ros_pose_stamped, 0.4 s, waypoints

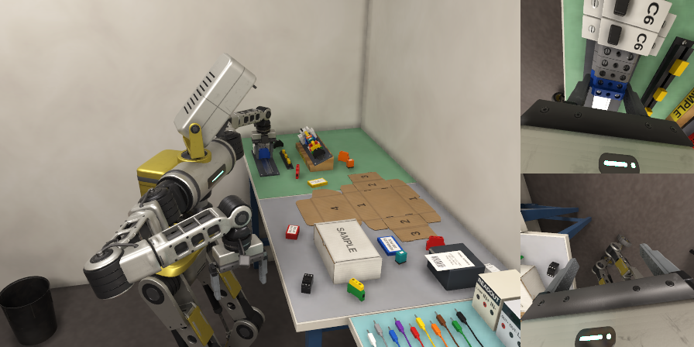R 311 -301 175, 0 0 -100, -67 -74 0, 110. L -30 752 35, 0 0 -100, 87 50 0, 55. Base. Camera 692 -1081 896, -34 83 -44, 93 36 -4
right_pose: {position: {x: 0.3105, y: -0.3010, z: 0.1751}, orientation: {x: -0.932, y: 0.361, z: 0.000, w: 0.001}}
right_gripper: {position: 0.1100}
left_pose: {position: {x: -0.0297, y: 0.7522, z: 0.0350}, orientation: {x: 0.501, y: 0.866, z: -0.001, w: 0.001}}
left_gripper: {position: 0.0547}
base: {forward: 0.0000, left: 0.0000, turn_left: 0.000}

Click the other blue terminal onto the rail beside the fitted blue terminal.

right_pose: {position: {x: 0.3105, y: -0.3012, z: 0.1751}, orientation: {x: -0.932, y: 0.362, z: 0.000, w: 0.001}}
left_pose: {position: {x: -0.0302, y: 0.7523, z: 0.0153}, orientation: {x: 0.501, y: 0.865, z: -0.002, w: -0.002}}
left_gripper: {position: 0.0447}
